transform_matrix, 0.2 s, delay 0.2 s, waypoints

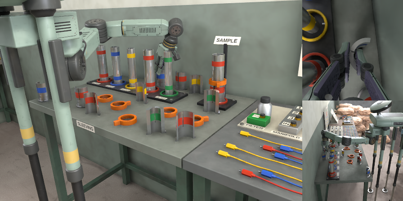R 781 46 78, 3 47 -88, 99 -11 -2, 9. Base. Camera -286 -824 412, 71 62 -34, 64 -76 -5
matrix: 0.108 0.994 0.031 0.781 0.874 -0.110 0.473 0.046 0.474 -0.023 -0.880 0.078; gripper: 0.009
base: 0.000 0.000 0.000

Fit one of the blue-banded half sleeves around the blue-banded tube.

matrix: 0.100 0.995 0.028 0.781 0.875 -0.101 0.473 0.049 0.473 -0.022 -0.881 0.086; gripper: 0.000
